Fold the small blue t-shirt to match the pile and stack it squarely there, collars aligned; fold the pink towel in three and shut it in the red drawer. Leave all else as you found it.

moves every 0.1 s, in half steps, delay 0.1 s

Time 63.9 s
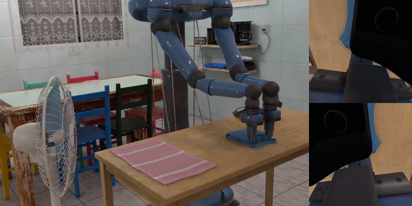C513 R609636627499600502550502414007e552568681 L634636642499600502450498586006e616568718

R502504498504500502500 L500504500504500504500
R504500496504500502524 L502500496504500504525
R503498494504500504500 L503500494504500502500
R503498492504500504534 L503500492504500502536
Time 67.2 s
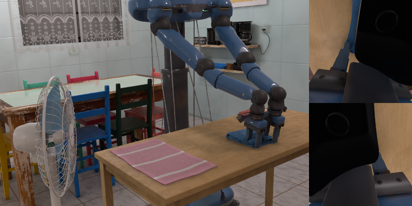C513 R610640625493599512550514414042e562551670 L635640640492599513450484585041e621549703

R496506504 L498508504
R496506504504500502496 L498508504502500500497
R496506504 L499506506502500500500
R496506504502500502495 L499506506502500502494
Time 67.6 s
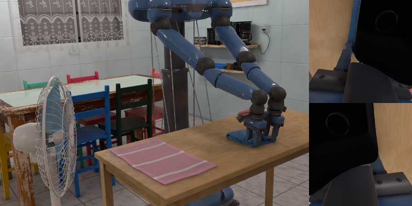C513 R610640626492599514550515415038e562550669 L635640641491599515450483585038e621549702

R497506506 L499506506502500502500
R497506506502500502495 L499506506502500502495
R496504504 L498506504504500502500e504470485
R496506504502500502496e498504502 L498506504504500500494e504468481
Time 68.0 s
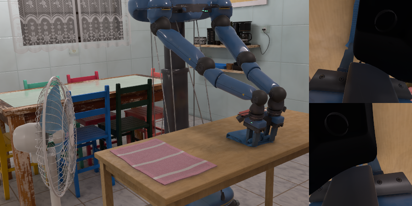C513 R609640627492599515550517415027e562551670 L634640642490598517451480585026e622546701

R496506504e496504502 L498508504502500500500e498504502
R494504505500500500494e493512507 L499506506500500500495e494536523
R495504507500500500500e491518509 L497506508e493540525
R496506504500500500495e493514509 L497506508500500500494e494532519
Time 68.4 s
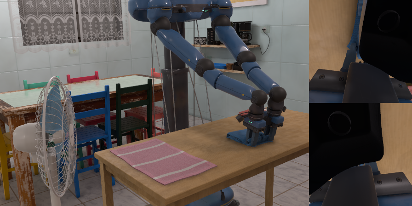C513 R608640628491598515550518415019e561553671 L634639643490598517450480585019e621549703

R496504504e495514507 Le496524515
R496504504500500502493e493514509 L499508506500500500493
R497506506e495514509 L497506506
R497506506e493512507 L497506508
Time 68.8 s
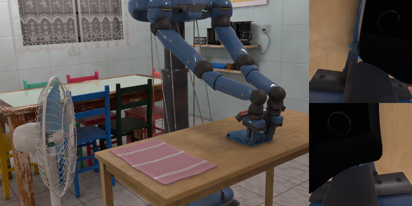C513 R608640629491598515550518415015e560556672 L633639643490598516451480585016e620554706

R496506504500500500500e494508505
hold
R498506502500500500509 L500508504502500500508
R498506502500500500490 L500508504502500500490
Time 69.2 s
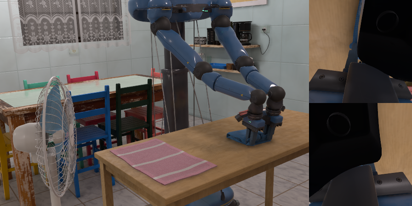C513 R608640629492599515550517415015e559556673 L633639643490598517450480585016e620554706

hold
hold
hold
hold
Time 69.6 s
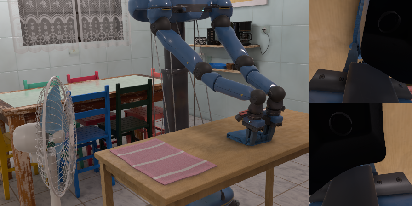C513 R608640629492599515550517415011e559557673 L633639643489598517451480585012e620554706

R496506502500500502496 L501508506502500500494
R496508502500500502495 L500508504502500500494
R498508502502500502495 L500508504500500500494
R498506502502500502495
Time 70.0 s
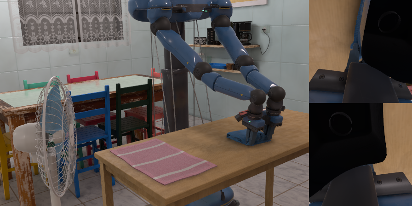C513 R608640629491598516550518415011e559556673 L633639643489598516451480585012e620554706

R498506502500500500500
hold
hold
hold
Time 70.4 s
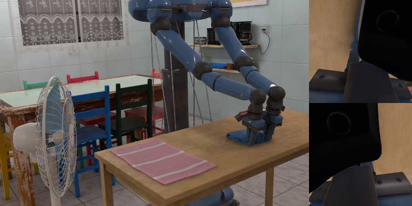C513 R608640629492598515550517415011e559556673 L633639643489598516451481585012e620554706

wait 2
R498506502
R498496502498500500500 L500498504500500498500
R496486502496500498500 L499486506498500496500
R496476504494500497500 L497478508495500494500
R495468509494500497500 L495470511493500495500
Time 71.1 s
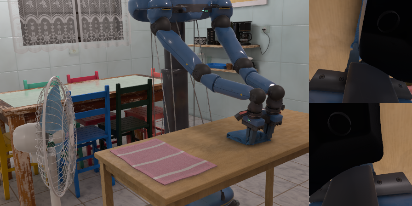C513 R608637629493599513550515415010e555562677 L633637644491599515450483585011e618561712

R491464513494500497500 L493464513491500495500
R490464517492500497500 L492464517491500495500
R488468519491500495500 L488468521491500495500
R486470522491500495500 L487472524491500495500
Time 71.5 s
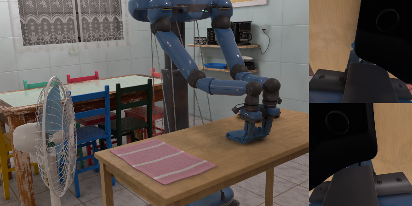C513 R606630632496600507550508414010e550571684 L631630647495600508450491586011e615570721

R485476524494500497500 L487476526491500495500
R485480526494500497500 L487480526493500495500
R487486524494500497500 L487486524496500496500
R488490519496500498500 L488490519496500496500
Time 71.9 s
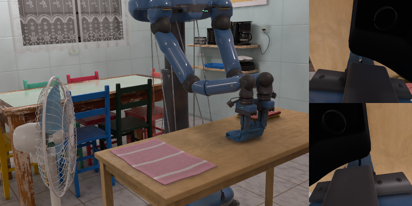C513 R603625637499600501550502414010e544577690 L628625652499600502450498586011e612576729

R493494511498500498500 L493494513
hold
R500500500
hold
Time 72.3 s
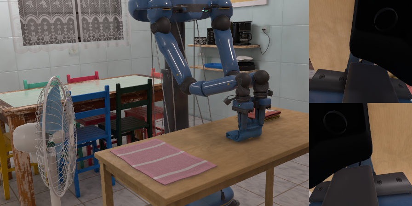C513 R602624639500600500550500414010e543578692 L627624654500600500450500586011e611578731

L500500500
hold
hold
hold
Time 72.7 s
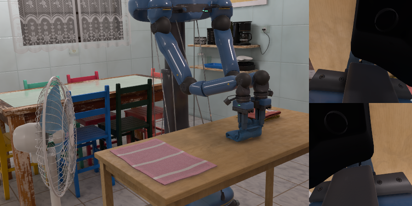C513 R602624639500600500550500414010e543578692 L627624654500600500450500586011e611578731

hold
hold
L500500500
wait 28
R500492500e500492500 L500492500e500494502
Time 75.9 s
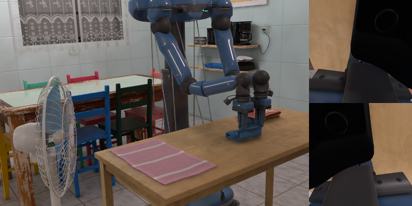C513 R602624639500600500550500414010e543578692 L627624654500600500450500586011e611578731

R500480500e500480500 L500480500e500482502
R500468500e500468500 L500468500e500468502
R498458502e500460500 L500458502e500462502
R498448502e502458500 L500448502e500458500
